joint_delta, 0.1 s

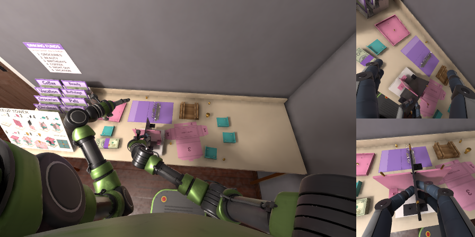R joints -64 9 79 -27 -38 153, 438 222 187, 72 -9 -69, -7 -100 6, 0, tips 0 -8 144, 12 7 146, -12 7 146. L joints 34 -4 121 57 -82 96, 518 358 340, 55 1 -83, 55 -76 35, 126, tips 0 75 145, 12 -74 147, -12 -74 147. Torso joints 797. Base. Camera 99 7 1006, 50 3 -87, 7 -100 0

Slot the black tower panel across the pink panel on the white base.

R498501487491508509500t500521489i500479488m500479488 B500500500
